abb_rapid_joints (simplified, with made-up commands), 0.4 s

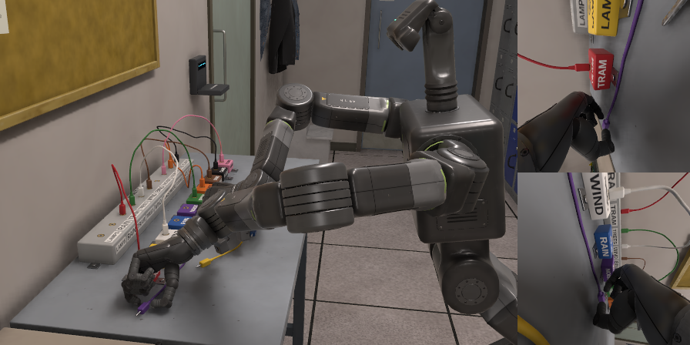R joints 107 -1 -116 88 -130 106 -102, 552 -55 829, 11 -72 -68, 99 0 16, 11, tips 17 28 107, 18 64 108, 7 43 74, -10 41 66, -21 39 59. L joints 112 48 -123 103 33 -76 49, 596 372 828, 9 74 -67, -99 12 0, 10, tips 17 -28 107, 18 -64 108, 6 -43 74, -10 -40 66, -21 -39 59. Torso joints 184. Base. Camera 260 1175 1376, 15 -94 -32, -99 -16 1
T_ROB_R: MoveAbsJ [106.5,-1.2,-116.2,88.0,-129.9,105.7,-102.4], v10, fine, tool0;
T_ROB_R: g_MoveTo 10.8;
T_ROB_R: Set_thumb [17.2,27.6,106.6];
T_ROB_R: Set_index [17.6,63.6,107.7];
T_ROB_R: Set_middle [6.7,43.4,73.8];
T_ROB_R: Set_ring [-9.6,40.6,65.8];
T_ROB_R: Set_little [-21.1,39.2,59.2];
T_ROB_L: MoveAbsJ [112.2,47.5,-123.0,102.5,33.4,-76.5,49.3], v10, fine, tool0;
T_ROB_L: g_MoveTo 10.5;
T_ROB_L: Set_thumb [17.5,-28.2,106.6];
T_ROB_L: Set_index [17.6,-64.1,107.9];
T_ROB_L: Set_middle [5.8,-43.2,74.2];
T_ROB_L: Set_ring [-10.2,-39.9,66.0];
T_ROB_L: Set_little [-21.2,-38.9,59.5];
Set_torso [183.7];
Set_base [0.0,0.0,0.0];

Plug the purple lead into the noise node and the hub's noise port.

T_ROB_R: MoveAbsJ [106.2,-1.2,-116.5,88.0,-130.1,105.5,-102.0], v10, fine, tool0;
T_ROB_R: g_MoveTo 4.1;
T_ROB_R: Set_thumb [17.2,33.1,106.7];
T_ROB_R: Set_index [17.9,62.1,107.9];
T_ROB_R: Set_middle [6.6,43.5,73.8];
T_ROB_R: Set_ring [-9.7,40.8,65.6];
T_ROB_R: Set_little [-21.6,39.5,58.4];
T_ROB_L: MoveAbsJ [111.7,47.4,-123.0,102.2,33.0,-76.3,49.6], v10, fine, tool0;
T_ROB_L: g_MoveTo 2.4;
T_ROB_L: Set_thumb [17.4,-32.4,106.6];
T_ROB_L: Set_index [18.9,-56.6,108.0];
T_ROB_L: Set_middle [5.7,-43.4,73.7];
T_ROB_L: Set_ring [-10.3,-40.2,65.5];
T_ROB_L: Set_little [-21.5,-38.9,59.4];
Set_base [0.0,-0.1,0.0];
